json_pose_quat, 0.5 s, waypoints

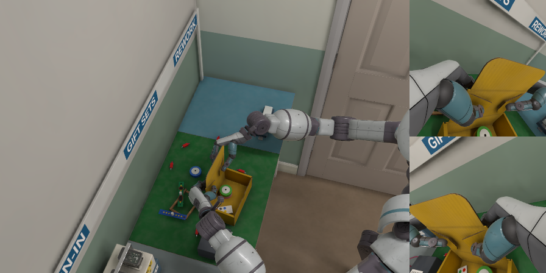R 820 69 164, -12 83 -55, 99 12 -3, 5, tips 21 44 152, 29 69 154, 6 70 153. L 814 183 168, -7 -83 -56, -100 7 2, 4, tips 22 -48 151, 30 -72 153, 6 -73 153. Camera 378 973 1686, 30 -53 -79, -90 -43 -5
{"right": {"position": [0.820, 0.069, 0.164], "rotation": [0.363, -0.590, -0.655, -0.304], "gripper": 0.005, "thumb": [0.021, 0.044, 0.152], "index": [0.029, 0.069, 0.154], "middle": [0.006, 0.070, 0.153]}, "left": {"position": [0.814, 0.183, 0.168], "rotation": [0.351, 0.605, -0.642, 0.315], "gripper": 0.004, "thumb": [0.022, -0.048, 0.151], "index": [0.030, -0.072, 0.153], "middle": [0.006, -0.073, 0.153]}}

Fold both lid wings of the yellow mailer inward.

{"right": {"position": [0.819, 0.066, 0.164], "rotation": [0.371, -0.571, -0.671, -0.294], "gripper": 0.000, "thumb": [0.022, 0.060, 0.147], "index": [0.029, 0.058, 0.149], "middle": [0.007, 0.065, 0.151]}, "left": {"position": [0.807, 0.178, 0.169], "rotation": [0.345, 0.618, -0.628, 0.323], "gripper": 0.000, "thumb": [0.023, -0.059, 0.147], "index": [0.029, -0.062, 0.150], "middle": [0.006, -0.069, 0.152]}}
